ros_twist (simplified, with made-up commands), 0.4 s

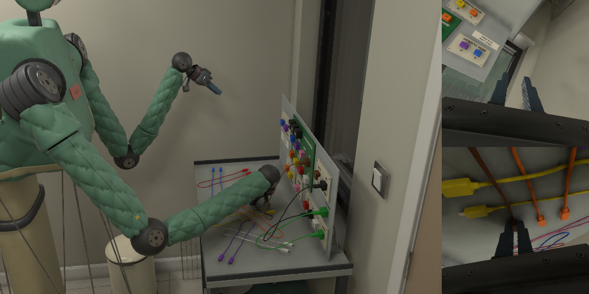R 764 34 16, -18 51 -84, -95 -33 0, 9. L 663 403 367, 72 8 -69, -30 93 -20, 24. Base. Camera 501 -1434 983, 8 90 -44, 99 -10 -2

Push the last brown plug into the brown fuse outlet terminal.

right_twist: {linear: {x: -0.057, y: 0.000, z: 0.068}, angular: {x: 0.00, y: 0.00, z: 0.00}}
right_gripper: {position: 0.000}
left_twist: {linear: {x: 0.000, y: 0.000, z: 0.000}, angular: {x: 0.00, y: 0.00, z: 0.00}}
left_gripper: {position: 0.024}
cmd_vel: {linear: {x: 0.000, y: 0.000}, angular: {z: 0.000}}
